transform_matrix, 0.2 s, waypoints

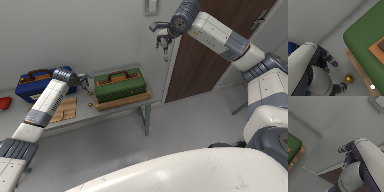R 598 -265 284, 0 0 -100, 100 0 0, 72, tips 15 -12 123, 16 105 124, 6 44 74, -10 40 66, -22 39 60. L 687 176 64, 0 0 -100, -100 9 0, 24, tips 15 -20 125, 15 -74 125, 6 -44 74, -10 -40 67, -21 -39 60. Base. Camera 120 -22 633, 56 -18 -81, -30 -95 0
right matrix: 0.005 1.000 -0.001 0.598 1.000 -0.005 -0.001 -0.265 -0.001 -0.001 -1.000 0.284; gripper: 0.072; thumb: 0.015 -0.012 0.123; index: 0.016 0.105 0.124; middle: 0.006 0.044 0.074; ring: -0.010 0.040 0.066; little: -0.022 0.039 0.060
left matrix: -0.092 -0.996 -0.001 0.687 -0.996 0.092 0.003 0.176 -0.002 0.001 -1.000 0.064; gripper: 0.024; thumb: 0.015 -0.020 0.125; index: 0.015 -0.074 0.125; middle: 0.006 -0.044 0.074; ring: -0.010 -0.040 0.067; little: -0.021 -0.039 0.060
base: 0.000 0.000 0.000

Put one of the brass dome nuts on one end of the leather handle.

right matrix: 0.005 1.000 -0.001 0.598 1.000 -0.005 -0.001 -0.266 -0.001 -0.001 -1.000 0.284; index: 0.016 0.106 0.124; little: -0.021 0.039 0.059
left matrix: -0.097 -0.995 -0.003 0.688 -0.995 0.097 0.003 0.178 -0.003 0.004 -1.000 0.048; index: 0.014 -0.073 0.125; middle: 0.007 -0.044 0.074
